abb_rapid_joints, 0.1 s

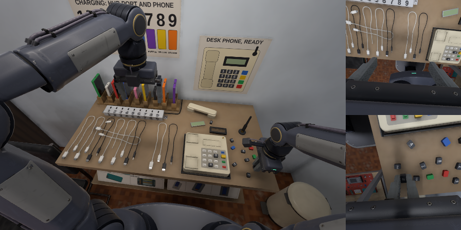R joints 15 8 6 125 -29 47 -77, 335 -288 926, 0 0 -100, 100 -4 0, 12. L joints -27 14 -3 81 -18 94 24, 417 156 1167, 0 0 -100, 0 -100 0, 110. Torso joints 500. Base. Camera 50 9 1511, 66 8 -75, 12 -99 0
T_ROB_R: MoveAbsJ [15.1,8.1,6.0,124.8,-28.9,47.3,-77.2], vmax, fine, tool0;
T_ROB_R: g_MoveTo 12.1;
T_ROB_L: MoveAbsJ [-26.7,13.5,-3.4,81.0,-17.6,93.6,23.5], vmax, fine, tool0;
T_ROB_L: g_MoveTo 110.0;
Set_torso [499.7];
Set_base [0.0,0.0,0.0];

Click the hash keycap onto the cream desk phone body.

T_ROB_R: MoveAbsJ [6.7,8.6,11.1,126.1,-28.7,50.6,-65.1], vmax, fine, tool0;
T_ROB_R: g_MoveTo 0.0;
Set_base [0.1,0.2,0.0];
